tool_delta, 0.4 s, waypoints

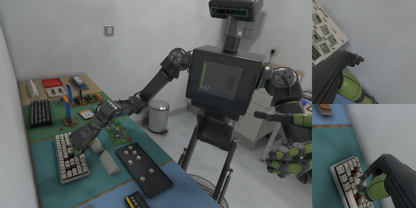R -267 555 585, -36 91 20, -54 -2 -84, 3, tips 15 33 124, 16 57 126, 6 44 65, -10 42 58, -22 41 53. L 229 200 293, -96 17 22, 20 -14 97, 96, tips 15 12 123, 21 -106 124, 4 -106 125, -13 -107 122, -28 -104 102. Base. Camera 633, 4 46 89, 100 -8 0

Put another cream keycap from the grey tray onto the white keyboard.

R457526536523497549497t501508498i501493498m500500501r500500500l500500500 L500500500500500500500 B500500500
